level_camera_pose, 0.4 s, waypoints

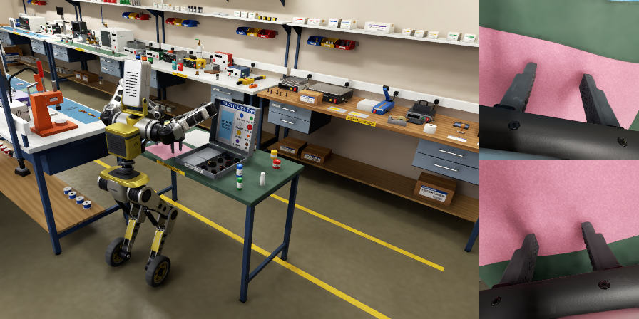R -375 994 2114, 0 100 0, 68 0 73, 52. L -511 995 2240, 0 100 -1, 68 1 73, 52. Base. Camera 1019, 2 44 90, 100 -5 0
R406748778500600500568500573052 L372749810500600499568501573052 B500500500

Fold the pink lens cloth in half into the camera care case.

R406752778500600500568500573052 L372752810500600500568500573052
